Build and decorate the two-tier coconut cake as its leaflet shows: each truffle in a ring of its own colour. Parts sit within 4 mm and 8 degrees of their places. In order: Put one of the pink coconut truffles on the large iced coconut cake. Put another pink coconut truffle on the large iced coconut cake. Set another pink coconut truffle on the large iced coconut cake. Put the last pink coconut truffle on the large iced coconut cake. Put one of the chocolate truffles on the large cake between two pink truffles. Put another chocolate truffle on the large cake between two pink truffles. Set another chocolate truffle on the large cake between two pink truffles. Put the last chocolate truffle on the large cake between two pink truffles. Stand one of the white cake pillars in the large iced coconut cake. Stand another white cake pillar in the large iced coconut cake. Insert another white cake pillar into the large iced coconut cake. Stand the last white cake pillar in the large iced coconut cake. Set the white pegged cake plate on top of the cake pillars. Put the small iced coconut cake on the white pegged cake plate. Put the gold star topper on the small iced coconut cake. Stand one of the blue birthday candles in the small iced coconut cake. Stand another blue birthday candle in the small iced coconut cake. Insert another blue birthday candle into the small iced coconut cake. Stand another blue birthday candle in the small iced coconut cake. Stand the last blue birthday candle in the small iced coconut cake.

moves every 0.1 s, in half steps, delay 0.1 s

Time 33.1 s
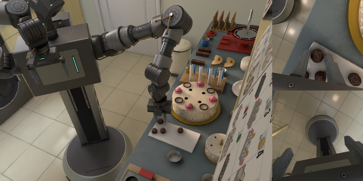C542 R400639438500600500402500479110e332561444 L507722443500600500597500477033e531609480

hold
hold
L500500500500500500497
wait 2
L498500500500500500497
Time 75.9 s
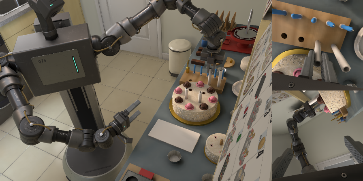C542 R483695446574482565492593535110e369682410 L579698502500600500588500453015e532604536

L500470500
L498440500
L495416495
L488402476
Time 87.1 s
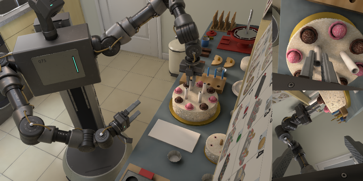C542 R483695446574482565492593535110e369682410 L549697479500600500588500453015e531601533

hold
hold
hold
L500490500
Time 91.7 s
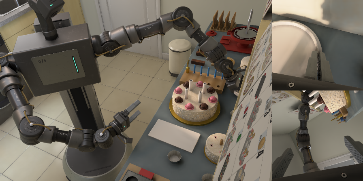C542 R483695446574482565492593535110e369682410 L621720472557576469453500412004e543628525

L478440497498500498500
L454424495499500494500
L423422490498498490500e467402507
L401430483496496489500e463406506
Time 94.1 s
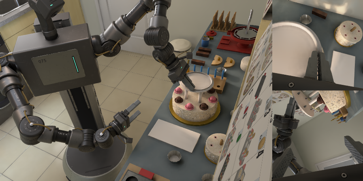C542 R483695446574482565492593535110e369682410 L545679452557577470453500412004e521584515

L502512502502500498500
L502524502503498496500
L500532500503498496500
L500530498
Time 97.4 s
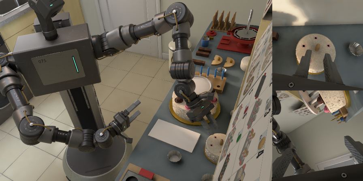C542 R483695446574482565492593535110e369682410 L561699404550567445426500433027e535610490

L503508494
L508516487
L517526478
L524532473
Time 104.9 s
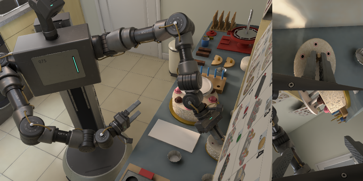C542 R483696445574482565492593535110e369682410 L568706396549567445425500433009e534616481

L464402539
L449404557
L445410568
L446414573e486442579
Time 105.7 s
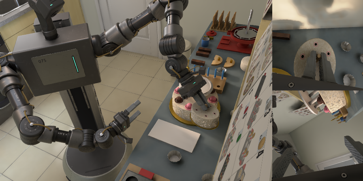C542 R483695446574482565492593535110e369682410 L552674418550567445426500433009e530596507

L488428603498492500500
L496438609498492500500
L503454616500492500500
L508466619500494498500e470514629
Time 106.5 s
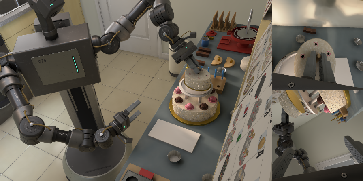C542 R483695446574482565492593535110e369682410 L553660459554567449431500427009e521596551

L504534537
L502528516
L498514502
L498504502
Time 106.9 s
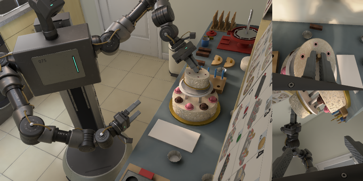C542 R483695446574482565492593535110e369682410 L554666466555567450432500426009e519603560

hold
L498496502
hold
L498502500
L498514500
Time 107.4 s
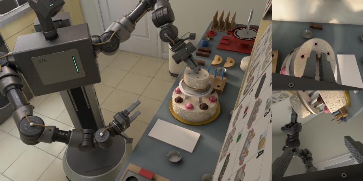C542 R483695446574482565492593535110e369682410 L554666466555567450432500426009e520603560

L496520499
L498520500
L498514500
hold
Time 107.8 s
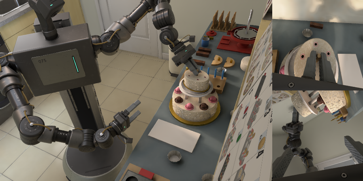C542 R483695446574482565492593535110e369682410 L554670466555567450432500426009e521605560

hold
hold
hold
L500498500500500500518
hold
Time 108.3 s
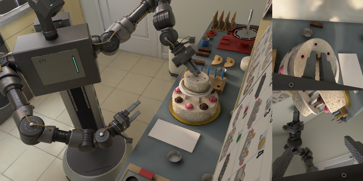C542 R483695446574482565492593535110e369682410 L554671466555567450432500426009e522606559

hold
hold
L498498502
L498486502
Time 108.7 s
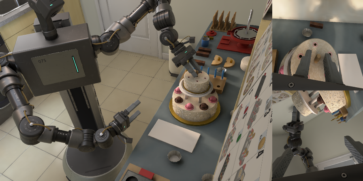C542 R483695446574482565492593535110e369682410 L554671466555567450432500426027e522606559

L498468502
L500438502500498500500
L500420510502492502495
L504448541506470511500
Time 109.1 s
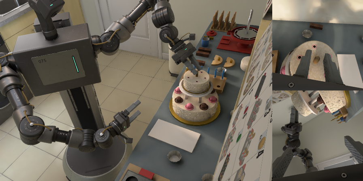C542 R483695446574482565492593535110e369682410 L554665466555567450432500426027e519602560

L505496572513448520500
L506534592516432527500e485444453
L506544596514430528500e496464457
L505546598509428532500e501478468
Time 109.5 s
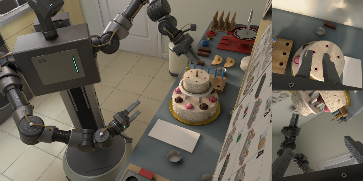C542 R482695446574482565492593535110e369682410 L554661477558576471455499410022e512589555

L503546598507428533500
L499544597503428533500
L498544593499428532500e496496497
L498544591495430532500e495502509
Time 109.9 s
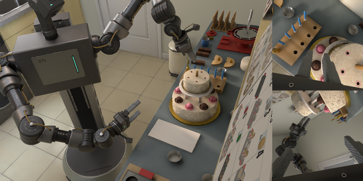C542 R483695446574482565492593535110e369682410 L555670496547588500501499400022e513586551

L496544590491428533500
L497542589487430530500
L497540585486430528500
L497542583482430526500
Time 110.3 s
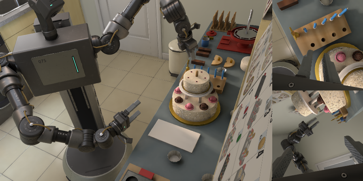C542 R483695446574482565492593535110e369682410 L555678512525596512546499411022e512588555

L498542579480430523500
L497544570479438519500
L499540557481450515500
L499536536487466508500
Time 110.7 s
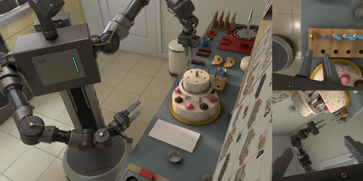C542 R483695446574482565492593535110e369682410 L555686527505600506580500440022e511596565

L499528518493482503500
L499516506
L500506502500498500500
hold
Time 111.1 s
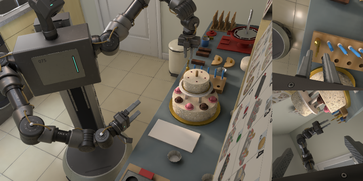C542 R483695446574482565492593535110e369682410 L554692532500600500589500454022e510601570

hold
hold
L500512500
L500526500
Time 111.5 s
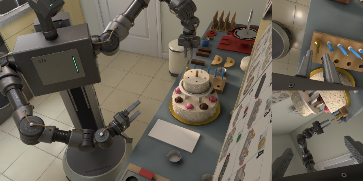C542 R483695446574482565492593535110e369682410 L555692533500600500589500454022e510601571

L500546500
L500554500
L500548500
L500534500
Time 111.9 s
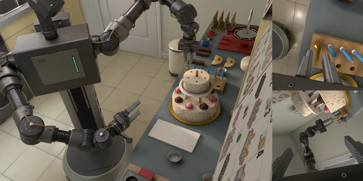C542 R483695446574482565492593535110e369682410 L555701532500600500589500454022e513605571

L498516500
hold
hold
L500498500500500500478
hold
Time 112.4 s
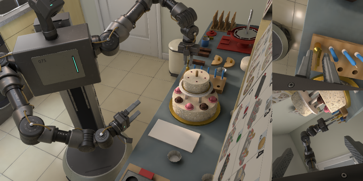C542 R483695446574482565492593535110e369682410 L555704532500600500589500454022e514607571

hold
hold
hold
hold
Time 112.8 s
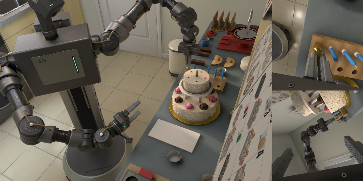C542 R483695446574482565492593535110e369682410 L555704532500600500589500454005e514607571

L500498500
L500486500
L498468498
L497438491
L497412481
L496402457
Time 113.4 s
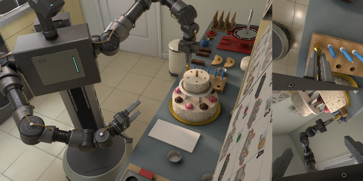C542 R483695446574482565492593535110e369682410 L555699532500600500589500454005e512604571

L496406433
L496416410500502502500
L497424402
L497428398e513454427
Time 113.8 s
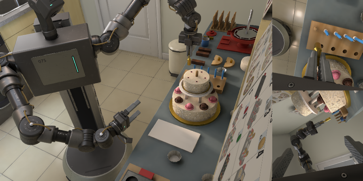C542 R483695446574482565492593535110e369682410 L554681521501600500589500454005e511595564

L495430398e504444418
L496430396e501446415
L494430396e501454417
L495430398498502500500
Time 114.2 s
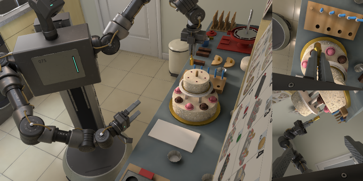C542 R483695446574482565492593535110e369682410 L553667502500600501589500453005e513585548

L497430398
L497432398
L497434400
L496446410
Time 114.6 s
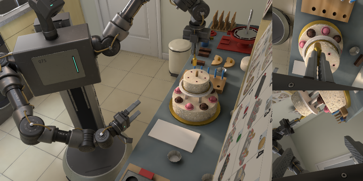C542 R483695446574482565492593535110e369682410 L553654483500600500588500453005e512577532

L495464424
L497490453
L499510480
hold
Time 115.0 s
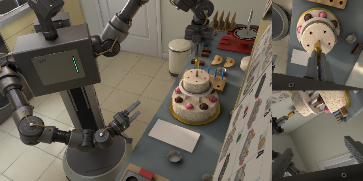C542 R483695445574482565492593535110e369682410 L552646468500600500588500453005e510573517

hold
L500500502
hold
hold
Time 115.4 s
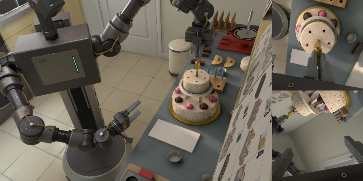C542 R483695446574482565492593535110e369682410 L552648467500600500588500453005e511574518

L502512500
L502528500
L500544500
L500550498
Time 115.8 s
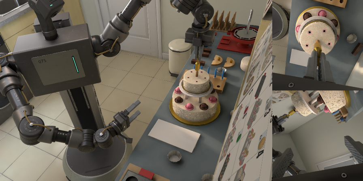C542 R483695446574482565492593535110e369682410 L552650467500600500588500453005e512575518

L500544500
L500530500
L498514500
L498504500
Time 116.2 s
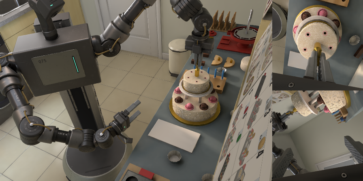C542 R483695446574482565492593535110e369682410 L552659467500600500588500453005e517580520

hold
hold
hold
L500500500500500500517
hold
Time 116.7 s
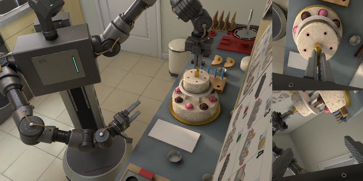C542 R483695446574482565492593535110e369682410 L552659467500600500588500453005e517580520

hold
hold
hold
hold
L500492500
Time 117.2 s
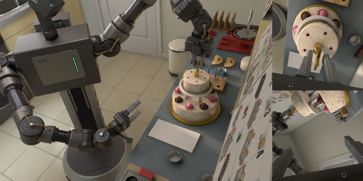C542 R483695446574482565492593535110e369682410 L552659467500600500588500453022e517580520

L500480500
L500454502
L498426502
L500422516
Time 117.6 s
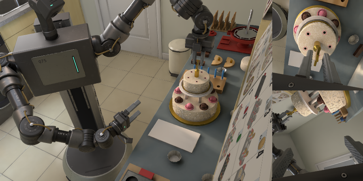C542 R483695446574482565492593535110e369682410 L553654467500600500588500453022e515578520

L506444541
L511488571
L519532590
L519562598
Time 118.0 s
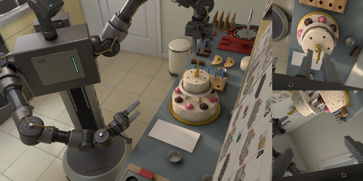C542 R482695445574482565492593535110e369682410 L554646476500600500588500453022e509573522

L518572596
L516572593
L514572593
L516572593
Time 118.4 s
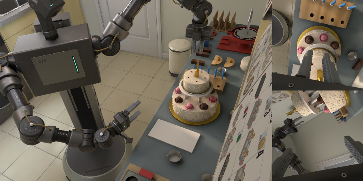C542 R483695446574482565492593535110e369682410 L557659494500600499588500453022e513581538

L516572595
L518572594
L516572592
L515576587
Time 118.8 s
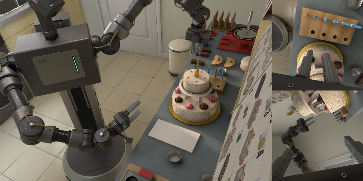C542 R483695446574482565492593535110e369682410 L561673512500600499588500453022e515589552

L512582581
L510584564
L507580544
L504564525
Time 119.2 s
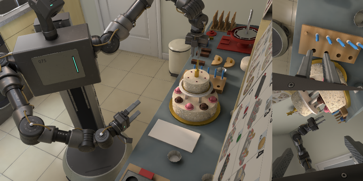C542 R483695446574482565492593535110e369682410 L563689526500600499588500453022e515598561

L500544510
L499524504
hold
hold
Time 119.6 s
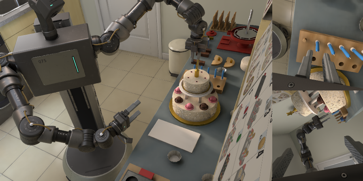C542 R483695446574482565492593535110e369682410 L564697528500600500588500453022e518603563

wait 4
L498498500
hold
hold
L500512500
L500528500
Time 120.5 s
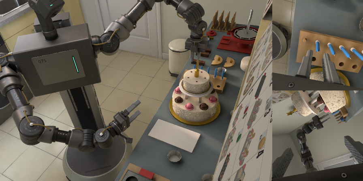C542 R483695446574482565492593535110e369682410 L563697528500600500588500453022e517603563

L500548500
L500556500
L498550500
L500534500
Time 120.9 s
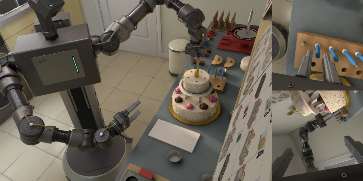C542 R483695446574482565492593535110e369682410 L564705528500600500588500453022e520607563

L498516500
hold
hold
L500498500500500500478
hold
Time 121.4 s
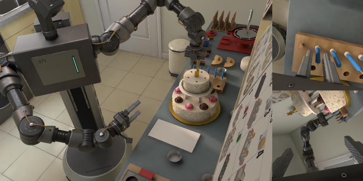C542 R483695446574482565492593535110e369682410 L563709528500600500588500453022e521609563

hold
hold
hold
hold
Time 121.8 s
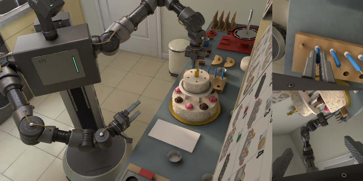C542 R483695446574482565492593535110e369682410 L563709528500600500588500453008e521609563

L500498500
L500486500
L500468500
L501436492500502500500
L507412481500504500500
L519404456500508500500
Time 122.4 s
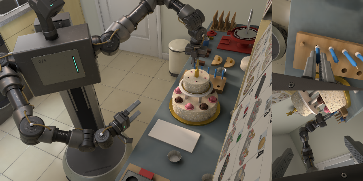C542 R483695446574482565492593535110e369682410 L564703528500600500588500452008e520606563

L529412432500510500500
L538420413500512500500
L539426405500512500500
L537430404500512500500e521460402
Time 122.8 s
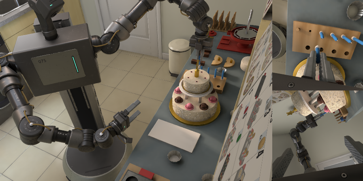C542 R483695446574482565492593535110e369682410 L568686517500600500585500447008e521598554

L533430402500512500500e513452391
L532430398500512500500e505454385
L526434395498512500500
L518438394
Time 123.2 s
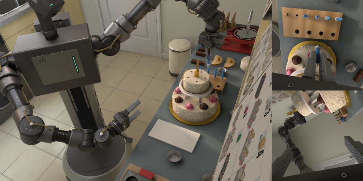C542 R483695446574482565492593535110e369682410 L575672498500600500581500441008e524590534

L506440392498506498500
L486446391
L466452390500500500500
L448460393500494500500
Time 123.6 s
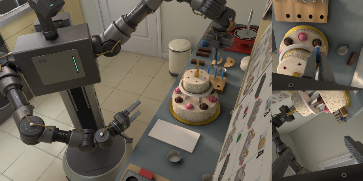C542 R483695446574482565492593535110e369682410 L577661478501600500578499437008e522585514

L436468401498490500500
L419472419498486500500
L407476445498482502500
L408486480500480502500
